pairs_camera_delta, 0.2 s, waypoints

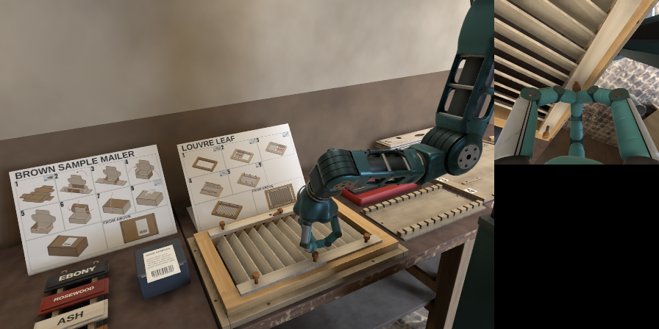R 165 200 730, 8 92 38, 39 32 -86, 0, tips 0 -9 137, 6 3 138, -7 4 138. Base. Camera 1369, -8 -92 -38

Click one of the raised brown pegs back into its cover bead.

position x=+0 y=+0 z=+0 rotation rx=-0.5 ry=+0.0 rz=+0.2 thumb thumb_x=+0 thumb_y=+4 thumb_z=-3 index index_x=-5 index_y=-3 index_z=-4 middle middle_x=+6 middle_y=-3 middle_z=-4 | base forward=+0 left=+0 turn_left=+0.0
